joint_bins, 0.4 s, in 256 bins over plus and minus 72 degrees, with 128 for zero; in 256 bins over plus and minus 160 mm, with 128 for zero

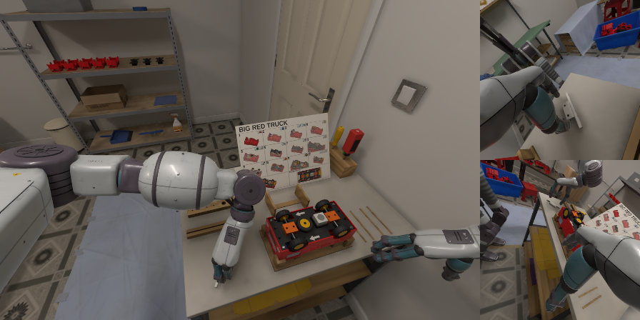R joints 113 103 -112 122 113 -52 -66, 406 -452 118, 0 0 -100, 34 94 0, 119, tips 18 -19 150, 31 140 150, 6 144 153. L joints 96 30 -100 113 104 -93 -112, 426 42 58, 0 0 -100, 96 -28 0, 41, tips 22 -16 153, 21 -100 154, 8 -55 93. Torso joints 490. Base. Camera 194 2 663, 76 2 -66, 2 -100 0

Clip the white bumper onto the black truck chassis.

128 128 128 128 128 128 128 255 128 128 128 128 128 128 128 128 128 127 128 127 127 126 128 126 89 128 128 128 128 128 128 128 128 128 128 128 128 128
